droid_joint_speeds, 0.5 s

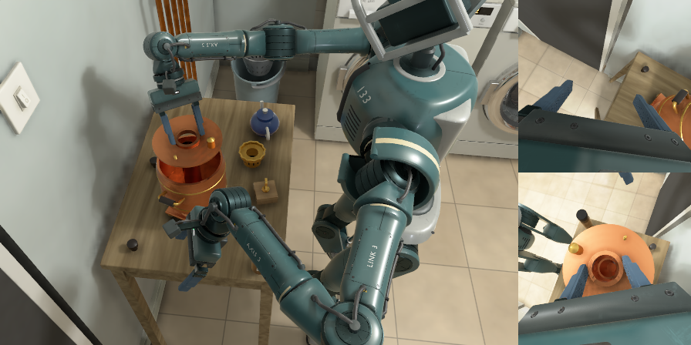R joints 85 -12 -56 36 -90 103 -80, 504 120 306, -34 39 -86, 76 65 -1, 62. L joints 117 88 -119 130 61 -77 -110, 412 401 239, 46 22 -86, 42 -91 -1, 110. Torso joints 442. Base. Camera 160 772 1074, 15 -60 -79, -96 -26 2

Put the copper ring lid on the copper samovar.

[-0.07, 0.03, -0.02, 0.05, -0.02, -0.06, -0.02, 0.49, 0.00, 0.00, 0.00, 0.00, 0.00, 0.00, 0.00, 0.00, 0.000, 0.000, 0.000, 0.000]
